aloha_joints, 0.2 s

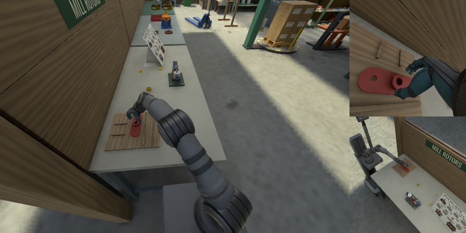R joints -37 50 -14 71 51 37 -64, 550 338 56, 0 1 -100, 52 86 0, 55, tips 13 6 104, 17 73 106, 3 73 105. Torso joints 549. Base. Head -6 49. Camera 18 152 669, 66 -7 -75, -10 -100 0
[-0.645, 0.867, -0.249, 1.232, 0.887, 0.638, -1.111, 0.68, 0.013, 0.006, 0.104, 0.017, 0.073, 0.106, 0.003, 0.073, 0.105, 0.549, 0.000, 0.000, 0.000, -0.098, 0.850]

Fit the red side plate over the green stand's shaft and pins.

[-0.640, 0.900, -0.240, 1.239, 0.925, 0.607, -1.157, 0.68, 0.013, 0.005, 0.104, 0.018, 0.072, 0.106, 0.003, 0.073, 0.105, 0.549, 0.000, 0.000, 0.000, -0.101, 0.849]
